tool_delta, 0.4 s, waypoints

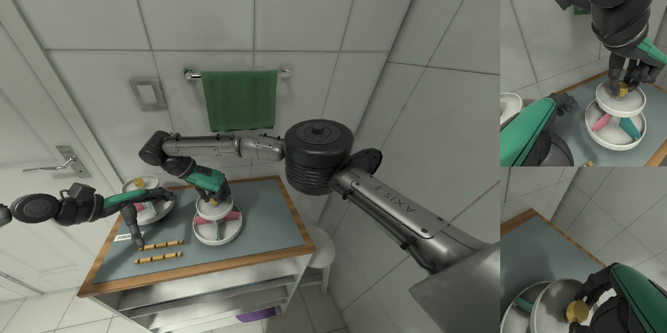R -105 389 357, -1 100 0, 99 1 17, 24, tips 14 23 124, 24 64 126, 5 60 124, -10 43 56, -22 42 51. L -240 390 279, 57 82 -8, -14 0 -99, 96, tips 15 28 114, 21 -120 114, 4 -122 116, -13 -122 112, -28 -118 91. Base. Camera 553, 1 60 80, 100 -1 0

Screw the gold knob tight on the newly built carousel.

R504500498500500408517t500494500i500510499m501515500r500498505l501498503 L500500500t500500500m500500500r500500500l500500500 B500500500
